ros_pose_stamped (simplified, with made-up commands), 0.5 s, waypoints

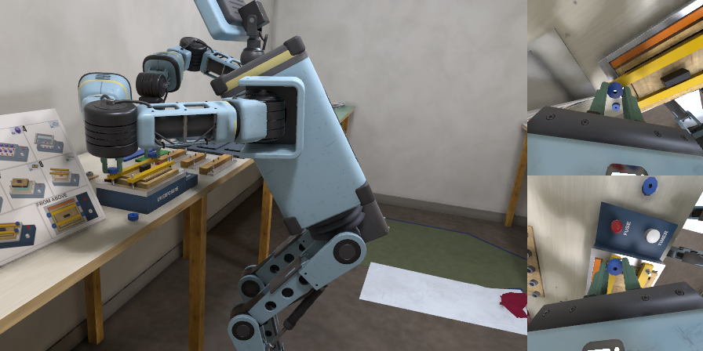R 427 -15 906, 0 0 -100, -97 -24 0, 24. L 471 171 910, 0 0 -100, -84 -55 0, 26. Base. Camera -10 1227 1250, 7 -95 -29, -99 -9 6
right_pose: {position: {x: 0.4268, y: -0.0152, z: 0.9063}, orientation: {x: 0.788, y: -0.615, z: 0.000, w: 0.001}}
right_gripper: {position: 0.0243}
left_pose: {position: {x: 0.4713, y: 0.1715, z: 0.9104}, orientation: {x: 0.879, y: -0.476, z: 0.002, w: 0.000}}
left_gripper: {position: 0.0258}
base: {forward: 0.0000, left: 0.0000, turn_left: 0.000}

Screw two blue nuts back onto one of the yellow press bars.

right_pose: {position: {x: 0.4267, y: -0.0151, z: 0.9056}, orientation: {x: 0.982, y: -0.187, z: 0.000, w: 0.003}}
right_gripper: {position: 0.0393}
left_pose: {position: {x: 0.4715, y: 0.1711, z: 0.9106}, orientation: {x: 1.000, y: -0.020, z: 0.003, w: 0.004}}
left_gripper: {position: 0.0408}
base: {forward: 0.0003, left: 0.0003, turn_left: 0.000}
